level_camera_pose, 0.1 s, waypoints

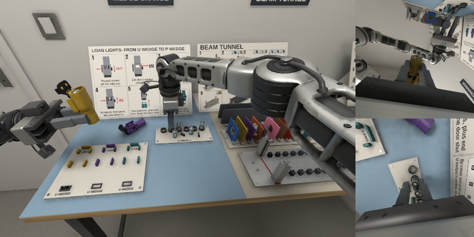R -26 348 446, 0 100 0, -8 0 100, 25. L -217 204 292, 99 -12 10, -10 0 99, 28. Base. Camera 396, 0 60 80, 100 0 0
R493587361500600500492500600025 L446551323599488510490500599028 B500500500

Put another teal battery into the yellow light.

R494589361500600500492500600025 L446551323599488510490500599000
